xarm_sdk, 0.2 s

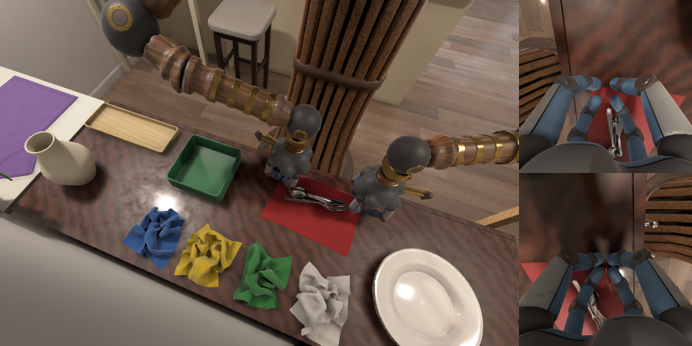R 429 -49 17, -1 -6 -100, -60 80 -4, 18, tips 0 -19 178, 18 0 178, 0 19 177, -17 -1 177. L 441 222 27, 0 7 -100, 67 74 5, 29, tips 0 24 179, 24 0 179, 0 -25 179, -25 0 179. Base. Camera 817 0 745, -44 -15 -88, -36 93 2
right.set_servo_cartesian([429.4, -49.0, 17.3, -177.5, -2.7, -143.4])
right.set_gripper_position(79)
right.move_thumb(0.0, -18.9, 178.0)
right.move_index(17.9, 0.0, 177.7)
right.move_middle(0.4, 18.7, 177.1)
right.move_ring(-17.4, -0.6, 176.6)
left.set_servo_cartesian([441.0, 221.5, 27.1, 177.0, -2.8, 137.9])
left.set_gripper_position(128)
left.move_thumb(0.0, 24.4, 178.9)
left.move_index(24.2, 0.0, 179.0)
left.move_middle(-0.3, -24.6, 178.8)
left.move_ring(-24.6, 0.3, 178.8)
base.move(0.0, 0.0, 0.0)

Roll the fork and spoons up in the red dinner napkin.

right.set_servo_cartesian([431.3, -48.1, 15.8, -177.5, -2.7, -143.5])
right.set_gripper_position(66)
right.move_thumb(0.0, -15.9, 179.0)
right.move_index(15.9, 0.0, 178.7)
right.move_middle(0.4, 17.7, 179.1)
right.move_ring(-16.4, 0.4, 178.6)
left.set_servo_cartesian([439.7, 222.9, 29.3, 176.9, -2.8, 137.9])
left.set_gripper_position(154)
left.move_thumb(0.0, 28.4, 178.9)
left.move_index(28.2, 0.0, 179.0)
left.move_middle(-0.3, -27.6, 178.8)
left.move_ring(-26.9, 0.3, 178.5)
base.move(0.0, 0.1, 0.0)
